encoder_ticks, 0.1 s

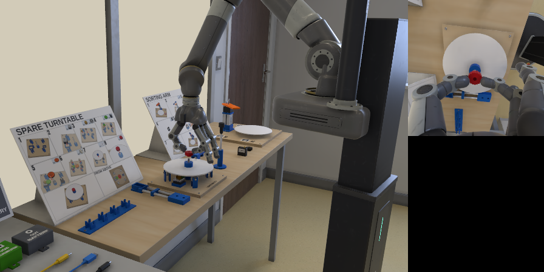R joints -5 40 19 121 -38 27 -154, 477 165 918, 0 0 -100, -96 -26 0, 21, tips 0 -25 158, 30 94 176, 0 19 160, -30 95 177. Torso joints 884. Base. Camera -430 1189 1356, 61 -75 -27, -77 -64 3
1995,2505,2265,3423,1612,2359,300,21,0,-25,158,30,94,176,0,19,160,-30,95,177,884,0,0,2048

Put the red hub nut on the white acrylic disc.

1988,2508,2257,3424,1608,2348,310,6,0,-18,155,30,94,176,0,9,156,-30,94,177,884,0,0,2048
